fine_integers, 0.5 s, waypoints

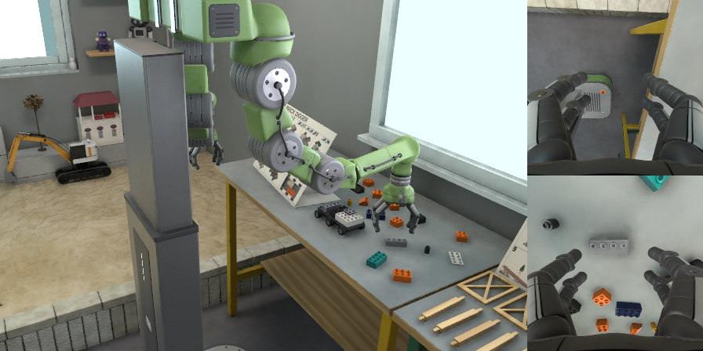R 564 -175 58, 1 0 -100, -83 56 -1, 87, tips 18 -52 146, 18 51 146, -18 51 147, -18 -51 147. L 234 524 79, 1 0 -100, 100 2 1, 72, tips 18 44 147, 18 -44 146, -18 -43 147, -18 43 147. Base. Camera -450 -1111 798, 46 79 -40, 87 -49 2
56355,-17544,5767,-14637,27689,-50,8695,1812,-5160,14647,1842,5135,14642,-1842,5066,14692,-1842,-5072,14667,23354,52362,7924,22000,22340,40,7214,1842,4393,14667,1842,-4421,14643,-1842,-4337,14682,-1842,4335,14682,0,0,0

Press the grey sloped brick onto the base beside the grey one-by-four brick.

56844,-17643,5419,-14657,27731,10,8635,1811,-5137,14648,1842,5069,14646,-1842,5026,14679,-1842,-5103,14665,23835,52266,7858,22052,22387,-32,7180,1842,4372,14666,1842,-4400,14640,-1842,-4366,14684,-1842,4365,14683,111,22,-2
